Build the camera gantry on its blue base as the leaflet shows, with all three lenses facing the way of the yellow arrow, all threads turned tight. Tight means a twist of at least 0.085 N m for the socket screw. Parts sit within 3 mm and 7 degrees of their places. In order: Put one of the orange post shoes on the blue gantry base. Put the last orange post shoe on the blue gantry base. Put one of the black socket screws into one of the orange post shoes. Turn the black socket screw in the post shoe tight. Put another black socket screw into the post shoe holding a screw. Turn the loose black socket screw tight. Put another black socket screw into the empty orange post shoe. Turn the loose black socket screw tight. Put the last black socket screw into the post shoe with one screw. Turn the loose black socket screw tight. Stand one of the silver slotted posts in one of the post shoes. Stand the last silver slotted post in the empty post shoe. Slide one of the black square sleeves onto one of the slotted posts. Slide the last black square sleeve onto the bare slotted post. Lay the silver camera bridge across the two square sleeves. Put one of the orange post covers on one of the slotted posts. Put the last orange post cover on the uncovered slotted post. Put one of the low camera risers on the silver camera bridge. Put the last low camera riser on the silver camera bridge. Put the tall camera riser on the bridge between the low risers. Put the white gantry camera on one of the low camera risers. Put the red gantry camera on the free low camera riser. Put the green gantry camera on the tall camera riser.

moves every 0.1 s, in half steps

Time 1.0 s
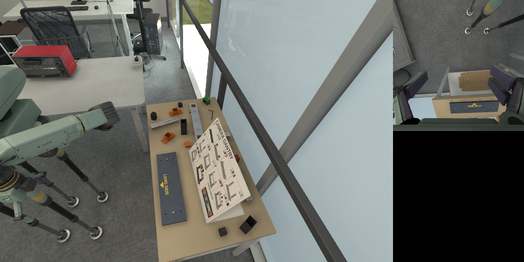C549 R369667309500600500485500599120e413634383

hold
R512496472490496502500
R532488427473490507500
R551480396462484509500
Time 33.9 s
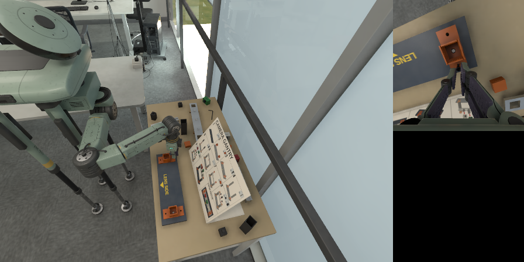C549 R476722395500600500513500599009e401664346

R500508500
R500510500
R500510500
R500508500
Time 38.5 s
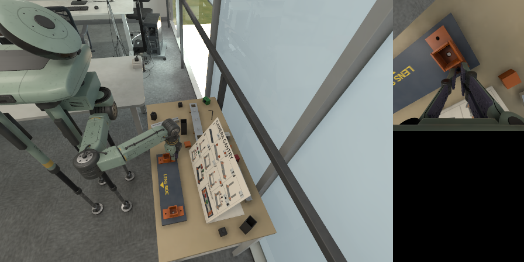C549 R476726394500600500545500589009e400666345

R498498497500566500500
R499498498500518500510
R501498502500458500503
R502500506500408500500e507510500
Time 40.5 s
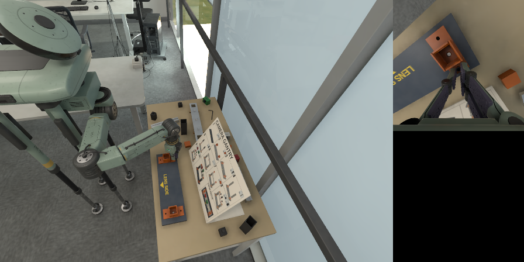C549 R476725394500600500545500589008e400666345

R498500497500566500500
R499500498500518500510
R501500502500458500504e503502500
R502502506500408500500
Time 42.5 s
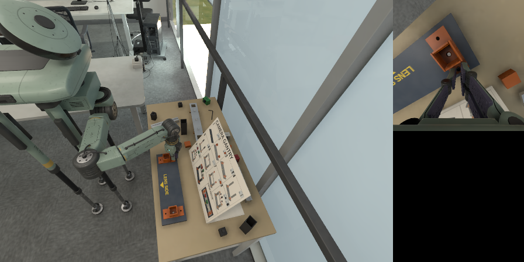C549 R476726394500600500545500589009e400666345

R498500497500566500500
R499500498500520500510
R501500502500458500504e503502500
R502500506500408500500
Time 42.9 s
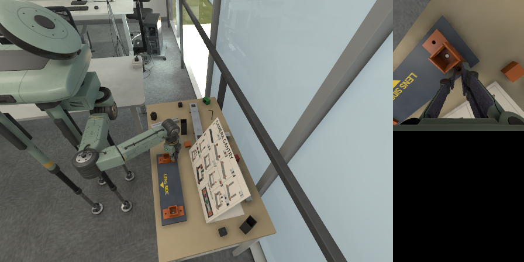C549 R476726394500600500541500591013e399665345

R503500508500386500500e510514500
R502500506500392500500e507510500
R501500504498432501500
R500500503500474500500
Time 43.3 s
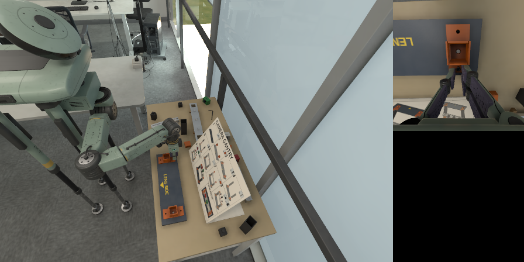C549 R476726396500600500479500598013e401668345

R500500500
hold
R500500500500504500487
R499500498500526500500
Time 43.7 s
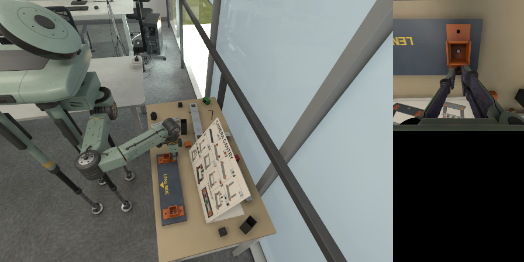C549 R476726396500600501482500598011e401668345

R499502496498548501500
R499502496498558501500
R499502496500562500500e496488501
R498502494500580500500
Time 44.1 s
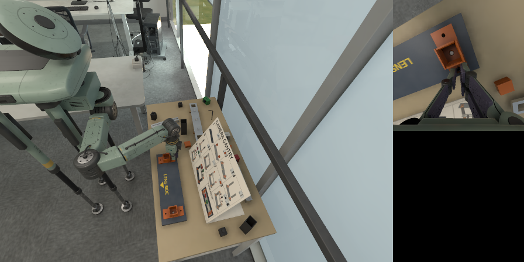C549 R476725395500600500527500596008e400667345

R498502494500596500500
R498502497500568500500e494490499
R499502498500520500510
R501502502500458500504
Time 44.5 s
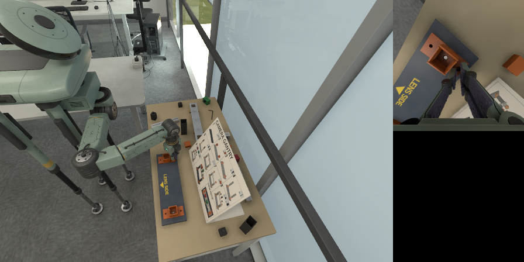C549 R476726394500600500558500582008e399665345

R502502503500408500500e504512499
R502502506500384500500
R500502507499394498495
R500502500499480498500e500502500
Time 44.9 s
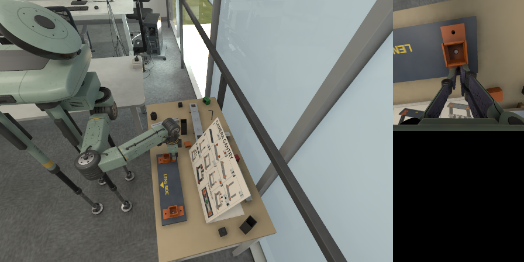C549 R476725395500600500491500600008e401668345

R499504496500566500500
R498502494500606500500e496484501
R497502492500608500500
R498502497500568500500
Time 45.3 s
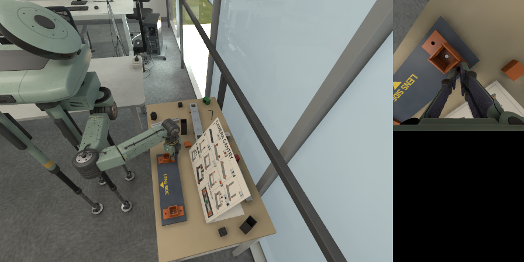C549 R476725394500600500559500581008e399666345

R499502498500520500510
R501502502500456500505e503502500
R503504505500406500500
R503504508500384500500e507514500
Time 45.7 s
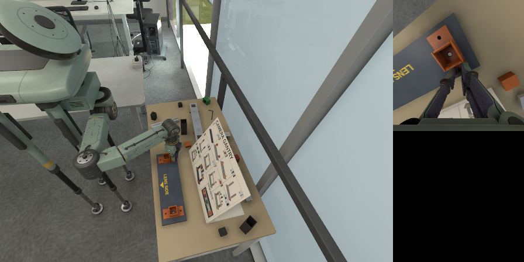C549 R476726395500600500521500598013e400667345

R502500506500396500487e507510500
R500498500500482500500
R499500496500568500500
R498500494500606500500e496482501
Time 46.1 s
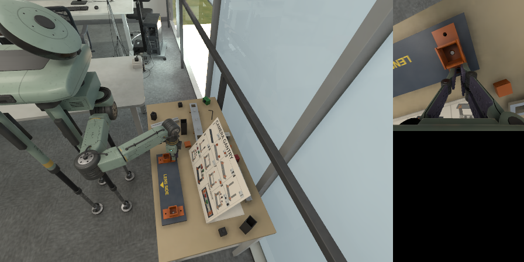C549 R476726395500600500525500597009e400668345

R498498494500606500500
R498498497500568500500
R499498498500518500510
R501498502500458500503
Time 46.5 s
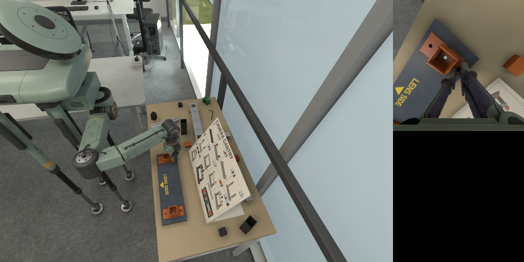C549 R476726394500600500557500582011e399666345

R502498503498408501500e507508500
R502500506498386501500
R500502507500400500488e506508501
R500502503500484500500
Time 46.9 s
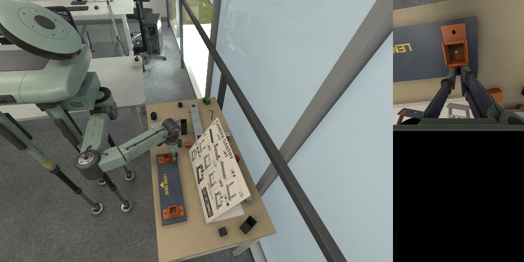C549 R476726395500600500491500600010e401668345

R499500496500570500500
R498500494500608500500e494486499
R498500494500606500500
R498500497500566500500
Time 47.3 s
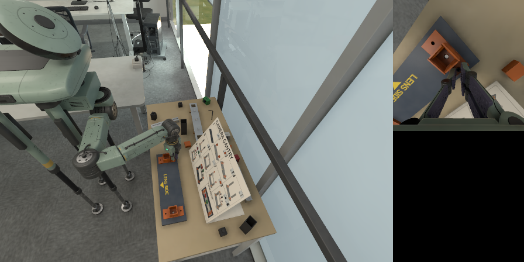C549 R476726394500600500558500581009e400666345

R499500498500520500510
R501500502500458500503e502502499
R502500503500408500500
R502500506500384500500e507514500
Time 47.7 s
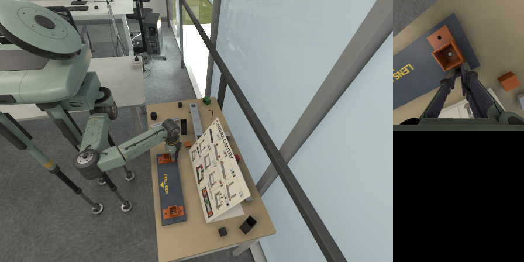C549 R476726395500600500520500598012e400667345

R502500506500398500494
R500500503500482500488
R499500496500568500500e496486501
R498500494500608500500
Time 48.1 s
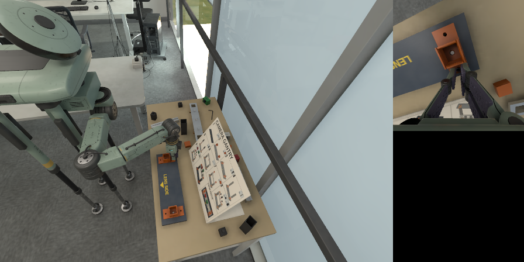C549 R476726395500600500525500597009e400667345

R497500492500606500500
R498500497500570500500
R499500498500520500510
R501500502500456500504e503498500
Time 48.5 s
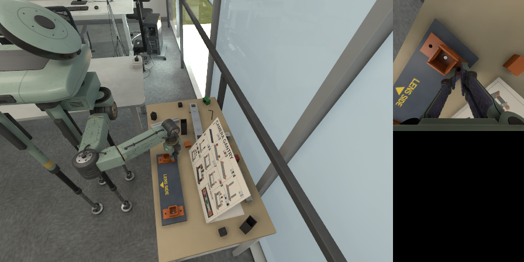C549 R476726394500600500558500582010e399666345

R503500505500406500500
R502500506498384501500e507510500
R500500507500398500494
R500500500500480500494
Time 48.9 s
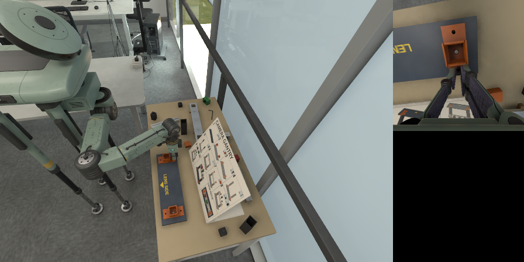C549 R476726395500600500491500600009e401668345

R499500496500568500490e497490500
R498500494500608500500
R497500492500608500500e493484500
R498500497500568500500e496488501
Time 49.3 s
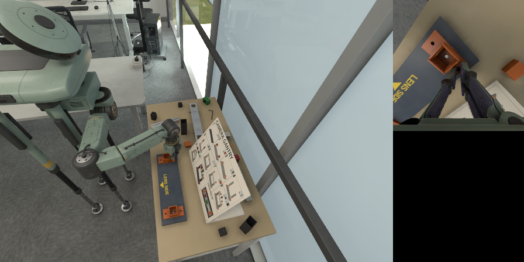C549 R476726394500600500559500581008e399666345

R499500498500518500510
R501500502500456500504
R502502503498408501500e509512499
R503500508498386501500
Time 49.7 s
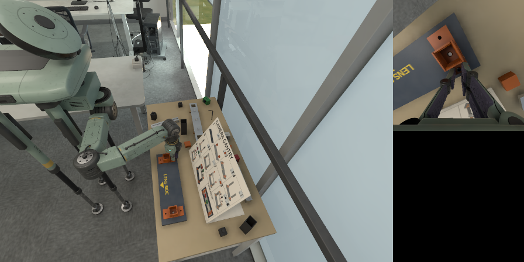C549 R476726395500600500521500598013e400667345

R500500507500396500488e506508501
R501500502500480500500
R499500496500568500500
R498500494500608500500e494486499
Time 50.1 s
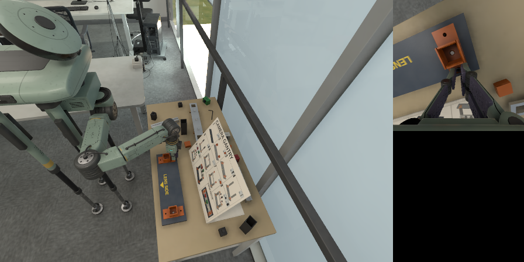C549 R476726395500600500525500597009e400667345

R498500494500604500500
R498500497500568500500
R499500498500520500510
R501500502500458500503e503502500
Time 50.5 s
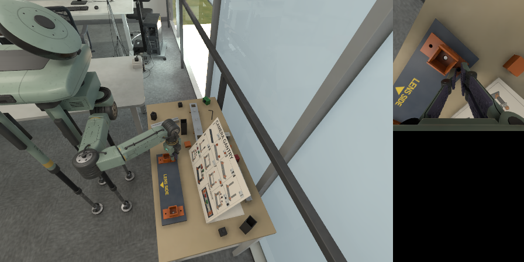C549 R475726394500600500557500582011e399666345

R502500503500408500500
R502500506500386500500e507514500
R502500506500398500488
R501500502500478500500
